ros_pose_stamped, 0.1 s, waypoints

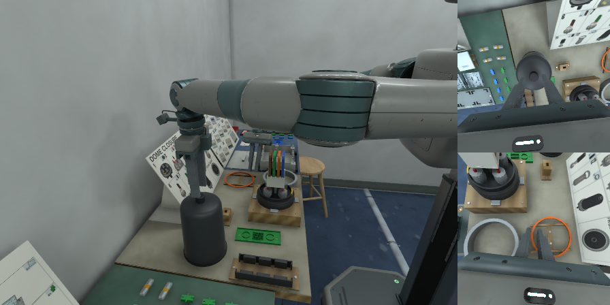R 642 -171 70, 8 50 -86, 98 -18 -1, 17. L 743 250 233, -1 0 -100, -1 -100 0, 46. Base. Camera 522 796 601, 21 -89 -41, -98 -21 -4
right_pose: {position: {x: 0.6422, y: -0.1712, z: 0.0704}, orientation: {x: -0.740, y: -0.618, z: -0.201, w: 0.173}}
right_gripper: {position: 0.0175}
left_pose: {position: {x: 0.7430, y: 0.2504, z: 0.2326}, orientation: {x: 1.000, y: -0.004, z: -0.003, w: 0.000}}
left_gripper: {position: 0.0461}
base: {forward: 0.0000, left: 0.0000, turn_left: 0.000}

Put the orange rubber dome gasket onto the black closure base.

right_pose: {position: {x: 0.6400, y: -0.1680, z: 0.0581}, orientation: {x: -0.679, y: -0.677, z: -0.199, w: 0.202}}
left_pose: {position: {x: 0.7432, y: 0.2501, z: 0.2307}, orientation: {x: 1.000, y: -0.012, z: -0.001, w: 0.000}}
base: {forward: -0.0002, left: 0.0003, turn_left: 0.000}
